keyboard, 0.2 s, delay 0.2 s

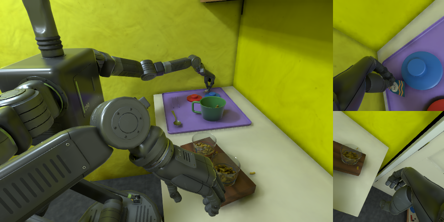R 26 333 233, -1 100 0, 100 1 2, 40, tips 15 19 124, 21 75 125, 5 74 125, -12 74 122, -27 77 109. L 249 503 1159, -2 99 12, -98 1 -20, 0, tips 14 -44 125, 24 -48 125, 9 -50 126, -10 -43 56, -22 -42 51. Base. Camera 541, -4 50 87, 100 8 0

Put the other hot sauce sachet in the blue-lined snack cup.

L> r17 s2
